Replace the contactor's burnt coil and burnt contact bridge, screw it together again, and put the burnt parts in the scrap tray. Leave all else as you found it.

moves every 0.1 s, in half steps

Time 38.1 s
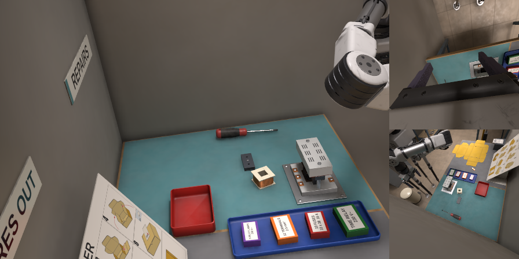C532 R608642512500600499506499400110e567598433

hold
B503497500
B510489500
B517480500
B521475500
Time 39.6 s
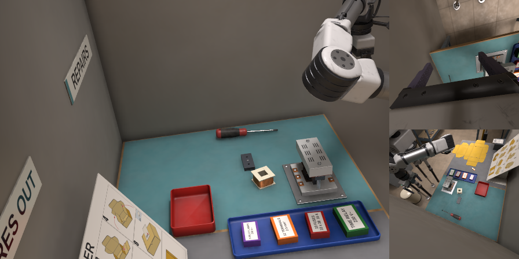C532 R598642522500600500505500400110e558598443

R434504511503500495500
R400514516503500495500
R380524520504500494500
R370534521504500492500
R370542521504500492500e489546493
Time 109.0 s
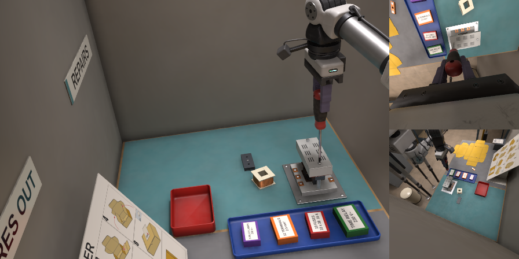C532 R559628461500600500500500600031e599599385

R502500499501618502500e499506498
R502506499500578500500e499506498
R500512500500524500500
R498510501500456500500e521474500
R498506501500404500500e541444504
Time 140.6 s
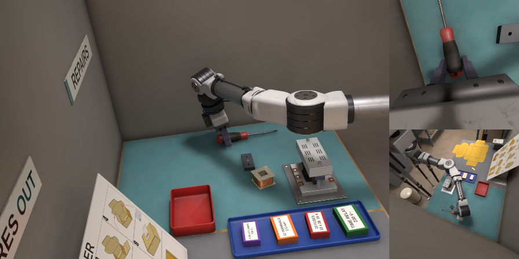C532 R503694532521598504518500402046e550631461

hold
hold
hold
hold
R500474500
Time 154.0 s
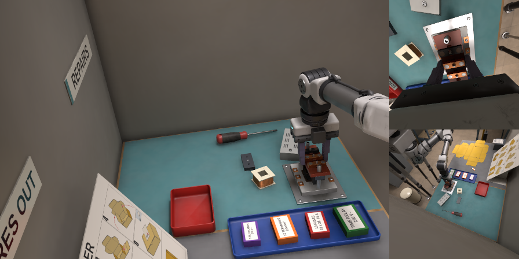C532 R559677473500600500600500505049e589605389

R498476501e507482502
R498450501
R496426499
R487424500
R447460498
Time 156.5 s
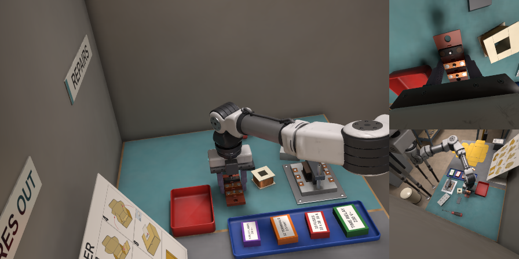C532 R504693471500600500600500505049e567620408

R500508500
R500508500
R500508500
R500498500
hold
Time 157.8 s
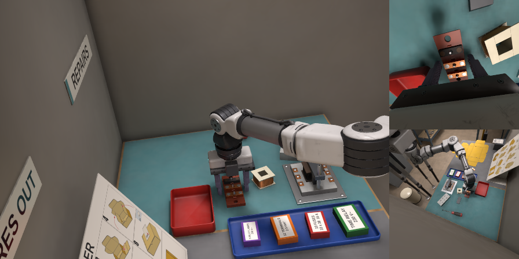C532 R504694471500600500600500505064e567621408

hold
hold
R500476500
R500452500500500500478
R500430500
R504420499e508458499
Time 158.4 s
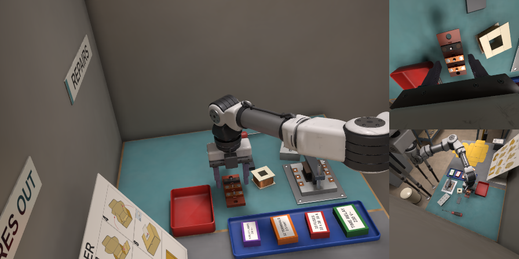C532 R504686471500600500600500505064e567618407

R519410500e518446492
R544410500e529446480
R579438504e540458466
R605472506e547472455
R620500507e550480452
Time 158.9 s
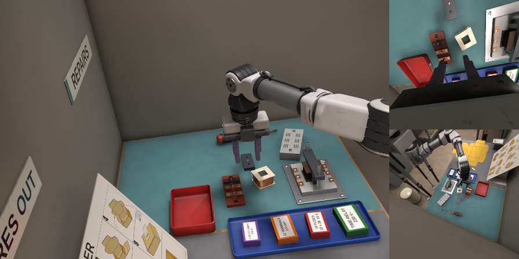C532 R518669471500600500600500505042e575606401

R624510506e548486455
R624512506e546490460
R618512506e543492465
R605512506e537492471
R590510505e531494477
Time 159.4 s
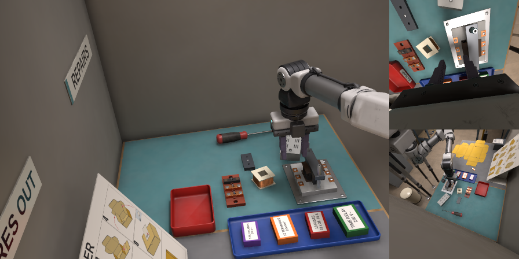C532 R548671473499600500600501505042e587603392

R566506504e520496485
R547506504e513498489
R524504503
hold
hold
hold
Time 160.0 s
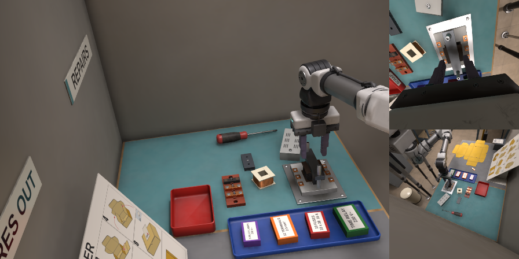C532 R559672473500600500600500506042e590602389

R500518500
R500536500
R500542500
R500532500
R500518500
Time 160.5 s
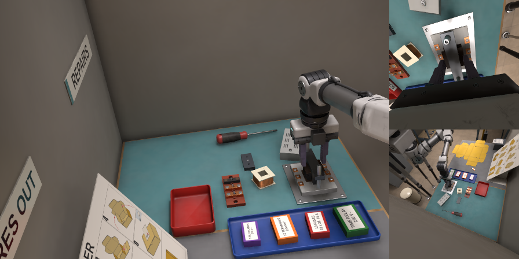C532 R559679473500600500600500505042e588606389

hold
hold
R500500500500498500477
hold
hold
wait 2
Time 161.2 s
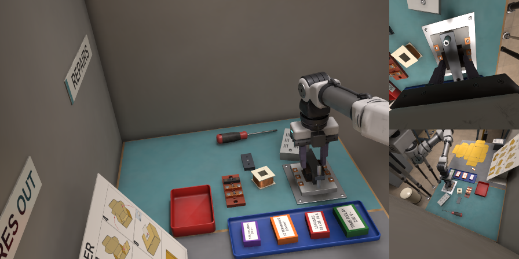C532 R559680473500600500600500506042e588606389

hold
hold
hold
hold
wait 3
R500474500
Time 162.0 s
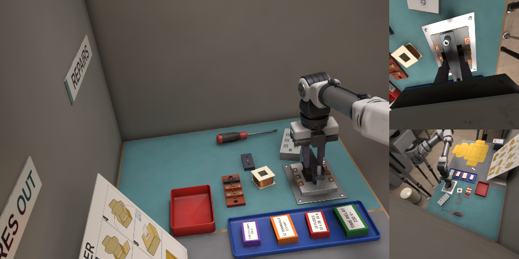C532 R559680473500600500600500506026e588606389

R500448500
R500428500e518466498
R497424503500502500500e514464504
R483428525500504500500e488468523
R465444549500506500500e460474545
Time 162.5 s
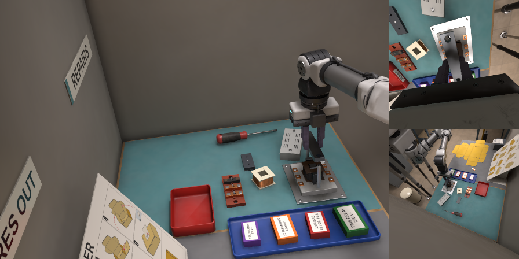C532 R558664475500600500600500505026e590599391

R449488575500510500500e429490567
R437528592500512500500
R431552600500512500500
R430558601501512502500
R431562600501514502500
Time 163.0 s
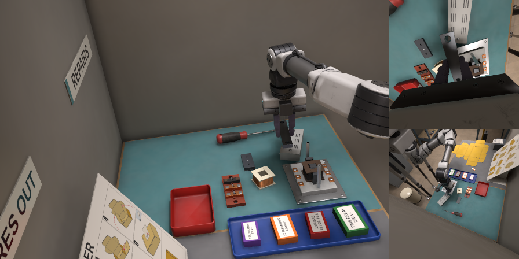C532 R542670497501600499600499495026e569602412

R435566592501512502500e435542592
R453576568501508502500e455544567
R472580538501506502500e471544541
R488570516e484540516
R495550504e492526507
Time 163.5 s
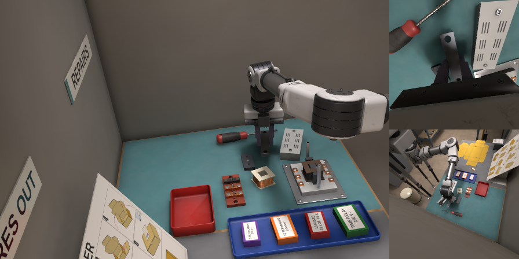C532 R532688512500600500599500488026e558613428

R500526500e497512499
R502508499e500500500
R502500499
hold
hold
R500502500
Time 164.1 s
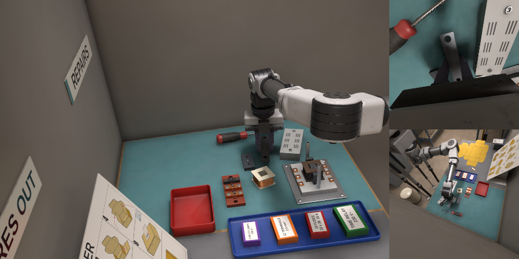C532 R532692512500600500599500488026e557615428

R500506500
R500508500
R500508500
R500508500
R500508500
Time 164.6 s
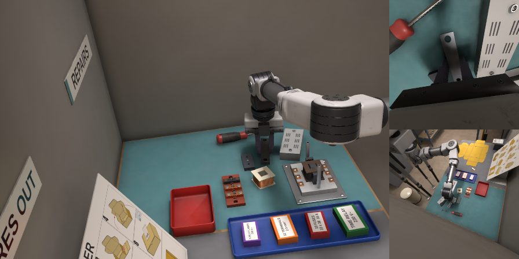C532 R531694512500600500599500488026e557616428

R500508500
R500498500
hold
hold
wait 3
R500500500500500500516
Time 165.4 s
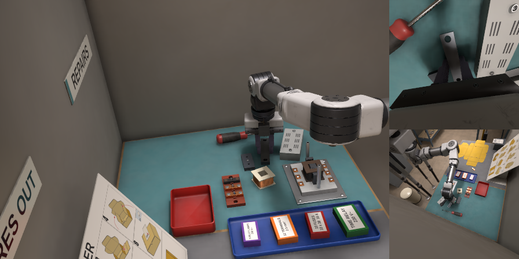C532 R531694512500600500599500488026e557616428

hold
hold
hold
hold
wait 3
R500474500500500500522
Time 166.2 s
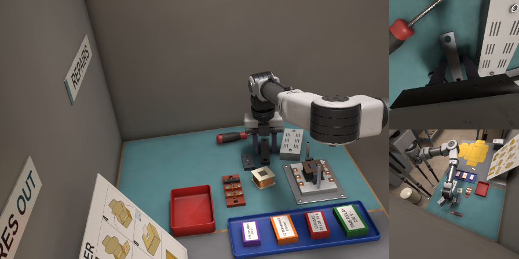C532 R531694512500600500599500488042e557616428

R500446500
R500416500e511458494
R503398497e517446493
R510386486500498500500e524442482
R522392470500496500500e531446467
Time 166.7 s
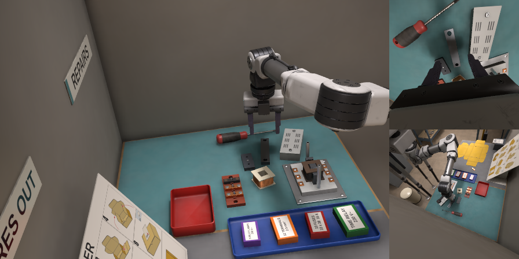C532 R532673511500600500599500489064e560606426

R542426440500492500500e545456437
R560464413500488500500e558472414
R569494400499486498500e568486398
R572510397501486497500e575496400
R572516397499488498500
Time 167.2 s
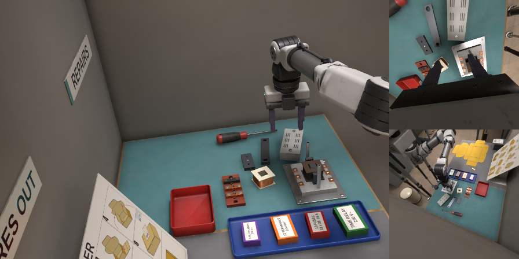C532 R547663491499600500600501498064e575599405

R569522402499488498500
R553536424499490498500
R536550448500492500500
R519552473
R507542489
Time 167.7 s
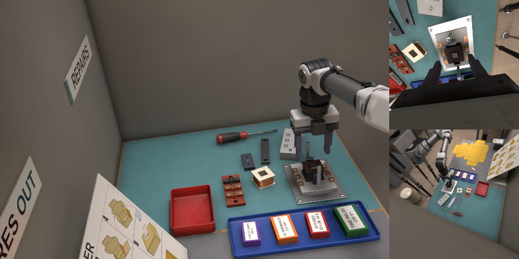C532 R559673473499600500600501506064e590603389

R500524500
R501510502
hold
hold
R499516498e500498500
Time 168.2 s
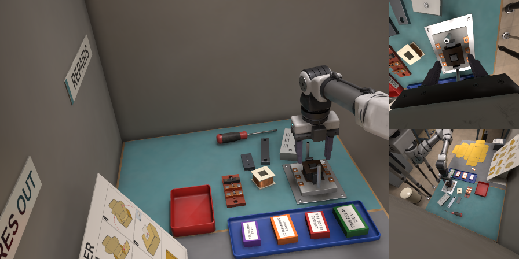C532 R559676473500600500600500506064e589605389

R499532498
R500540500
R500536500
R500532500
R500526500
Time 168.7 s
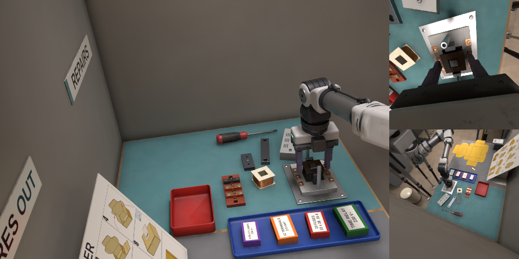C532 R559684473500600500600500506064e588608389

hold
R500504500
hold
R500500500500500500481
hold
hold
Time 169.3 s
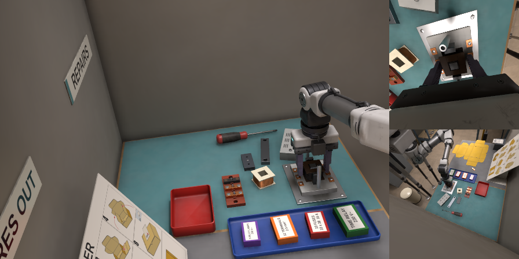C532 R559686473500600500600500506053e587609389

hold
hold
hold
R500500500500500500495
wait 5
R500476500
R500450500
R500428500
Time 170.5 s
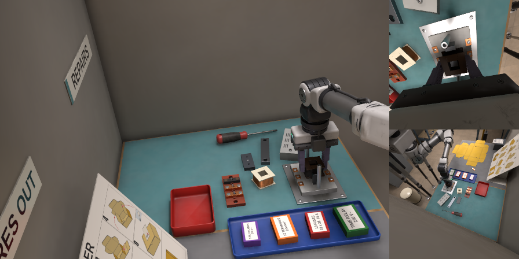C532 R559682473500600500600500506050e588607389

R493424498e517464501
R457436484e511478501
R417456470e499492504
R390480460e487508506
R383500456e476518512
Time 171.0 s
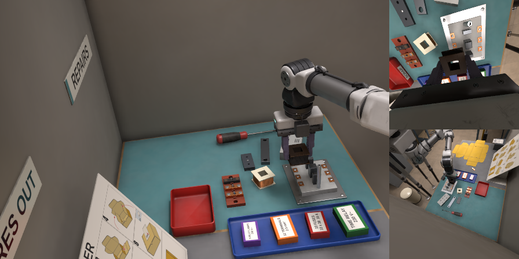C532 R545668468500600500600500506050e589603390

R385528457e468532512
R399552461e466538513
R435574475e473542509
R474584490e482542504
R495572497e491534499
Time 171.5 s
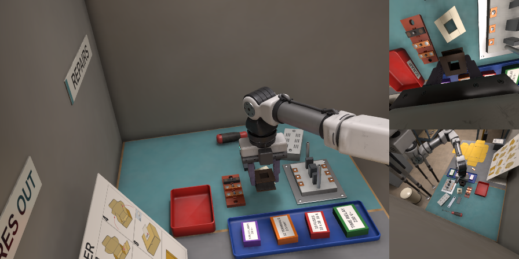C532 R524682460500600500600500506050e582613392

R500550500
R500524500500500500500
hold
R500500500
hold
hold
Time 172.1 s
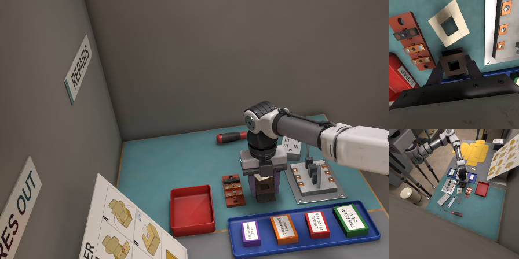C532 R524689460500600500600500506050e582616392

R500502500
R500506500
R500508500
R500508500
R500508500
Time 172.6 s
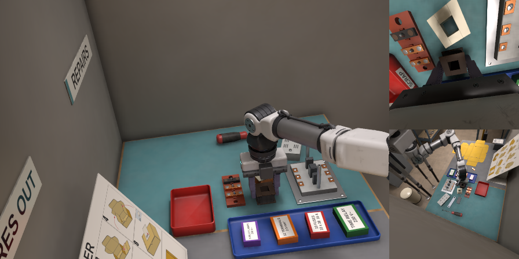C532 R524691460500600500600500506050e581617392

R501510502
R501510502
R500498500
hold
hold
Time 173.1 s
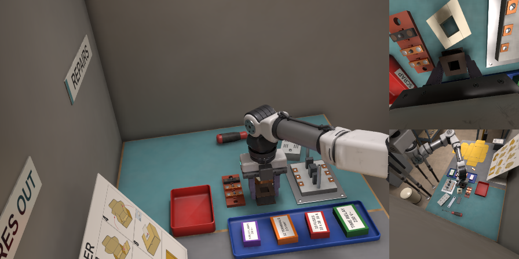C532 R524692460500600500600500506050e581618392

hold
hold
hold
R500498500500500500514
R500500500
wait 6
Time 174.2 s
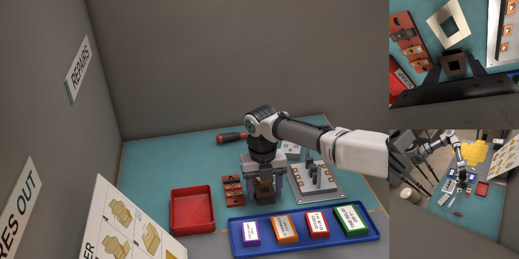C532 R524692460500600500600500506064e581618392

R500474500
R501444504500498500500
R501422516500492500500
R503422535500482500500e490454522
R502456565500468500500e471464539
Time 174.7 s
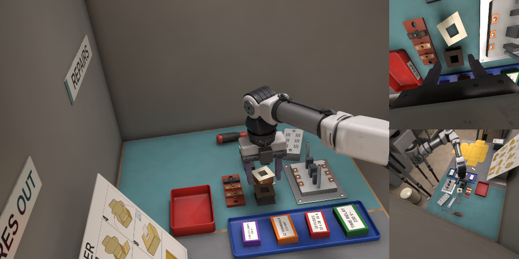C532 R525678464500600500599500512064e581611394

R502496585500458500500e455482550
R503522573499464498500e458498545
R504526545499478498500e482440548
R502518520500490500500e501414542
R500504506501496502500e506438525
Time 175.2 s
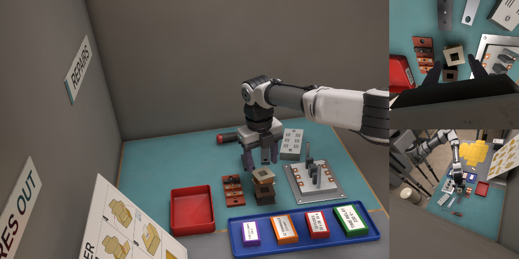C532 R525681478500600499593500536064e574600406

hold
hold
R500504500
R501518497
R501534496e496510499
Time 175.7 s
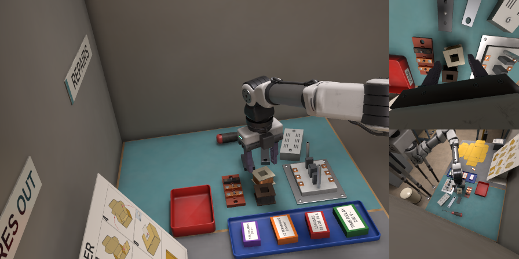C532 R525682478500600500593500536064e574598407

R501540496e495506504
R502536499e494500508
R502532499e495496510
R500526500e495494510
R500516500e497496505
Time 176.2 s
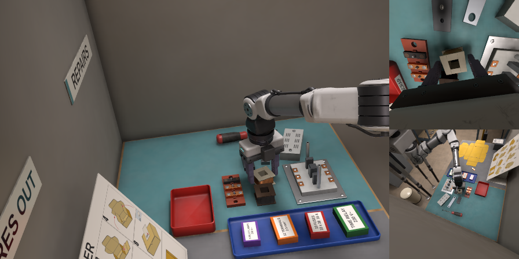C532 R526691478500600500593500536064e573599409

R500506500
hold
R500500500500500500481
hold
hold
hold
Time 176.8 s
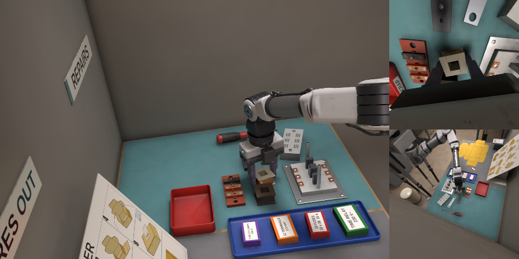C532 R526692478500600500593500536053e573598409

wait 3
R500500500500500500495
hold
hold
R500468500
R504434499500502500500e517494482
R520402498500506500500e526504464
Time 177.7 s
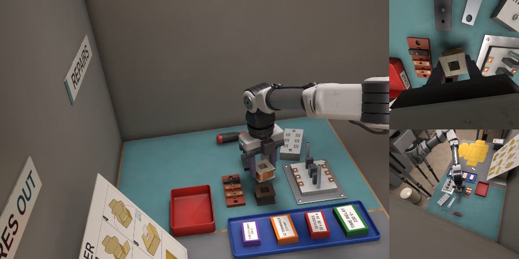C532 R526684478500600500594500535050e574597408

R544398494500512500500e535498459
R580432489500522500500e544508448
R613476485500530500500e550518440
R618504483500532500500e548518447
R604510485499528498500e544504461
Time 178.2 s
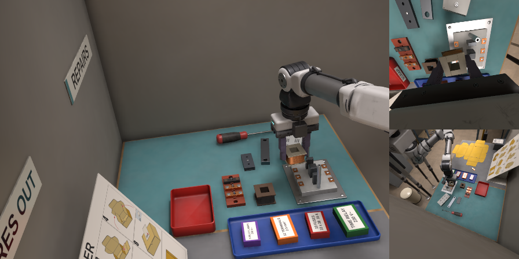C532 R549673474499600500599501514050e585600394

R579512491499520498500e532502475
R555510495499514498500e522502482
R528506497e510502491
R510502499e503498497
hold
